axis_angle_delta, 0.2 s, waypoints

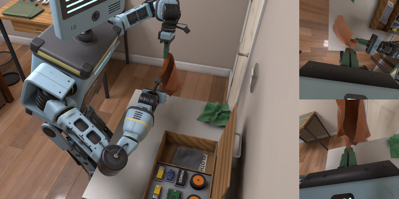R 374 123 174, 0 89 -46, 100 0 0, 2. L 382 219 326, -2 -27 -96, -1 -96 27, 2. Base. Camera 642 -878 1096, -22 69 -69, 96 29 -2

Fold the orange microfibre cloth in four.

right position: 1.0 -1.8 2.0; rotation: -1.00 -0.02 0.02 15.6; gripper: 0.0
left position: 1.1 1.3 -1.8; rotation: -0.28 0.31 0.91 23.5; gripper: 0.0
base: 0.0 0.0 0.0
